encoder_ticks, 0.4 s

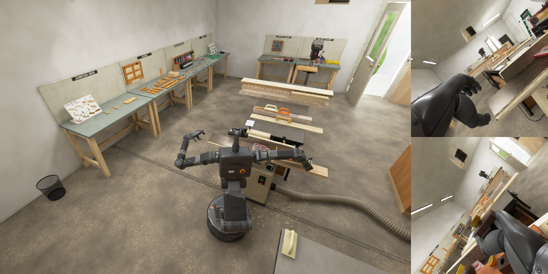R joints 47 112 -112 72 71 89 131, 226 -680 1001, 72 68 13, 68 -73 6, 0, tips 15 48 119, 21 51 124, 4 44 121, -13 49 122, -29 57 109. L joints 23 63 2 109 108 -49 -34, 498 291 1012, 43 -45 -78, -54 56 -62, 58, tips 15 -10 124, 21 -83 125, 4 -83 125, -12 -84 121, -28 -85 110. Torso joints 230. Base. Camera -1240 303 2289, 80 -2 -59, -4 -100 -1
2585,3319,771,2870,2856,3060,3534,0,15,48,119,21,51,124,4,44,121,-13,49,122,-29,57,109,2309,2767,2069,3283,3275,1486,1660,58,15,-10,124,21,-83,125,4,-83,125,-12,-84,121,-28,-85,110,230,0,0,2048

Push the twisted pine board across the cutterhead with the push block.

2580,3326,779,2878,2853,3054,3541,0,26,85,91,18,23,107,5,40,118,-13,50,122,-27,58,109,2307,2767,2071,3282,3276,1485,1658,58,15,-10,124,21,-83,125,4,-83,126,-12,-84,122,-28,-85,110,230,0,0,2048
